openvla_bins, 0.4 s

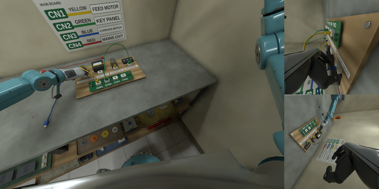R 133 -372 347, -11 -18 98, -99 12 -8, 16, tips 17 25 107, 17 68 108, 7 44 74. L -360 -124 585, -24 -21 95, -90 41 -14, 3, tips 15 -34 106, 19 -58 109, 7 -45 63. Base. Camera 1250, 0 -56 -83

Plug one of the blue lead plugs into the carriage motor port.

128 128 128 128 128 128 42 128 128 128 128 128 128 128 128 128 129 130 131 127 128 128 0 129 128 128 128 128 128 128 128 128 128 128 128
